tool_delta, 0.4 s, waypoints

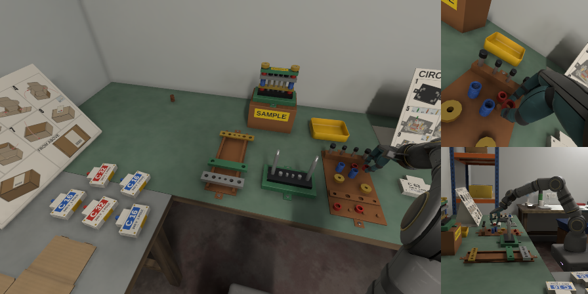R 454 491 431, -26 96 9, 32 0 95, 6, tips 13 25 105, 13 52 106, 6 37 54. Base. Camera 1345, 0 69 73, 100 0 0

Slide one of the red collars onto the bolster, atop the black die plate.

R652450447501501495494t500507498i501493498m500500500 B500500500
